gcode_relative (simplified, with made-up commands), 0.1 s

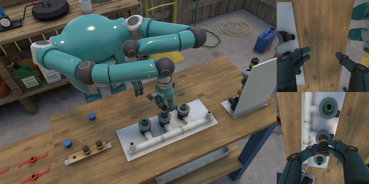R 485 193 978, 0 0 -100, -98 -21 -1, 20, tips 0 -19 145, 12 18 146, -12 18 147. L 306 122 969, -1 -1 -100, -100 3 1, 67, tips 0 43 145, 12 -42 147, -12 -42 147. Base. Camera 1011 -71 1725, -65 19 -73, 37 93 -9

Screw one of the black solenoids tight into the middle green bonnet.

T1 G91 G1 X-0.3 Y-0.8 Z-0.3 A0.0 B0.0 C-12.6 S1.5
T1 M100 (thumb) 0.0 6.4 -5.0
T1 M100 (index) 0.0 -6.0 -3.2
T1 M100 (middle) 0.0 -5.6 -3.3
T2 G91 G1 X0.0 Y0.0 Z0.0 A0.0 B0.0 C0.0 S67.5
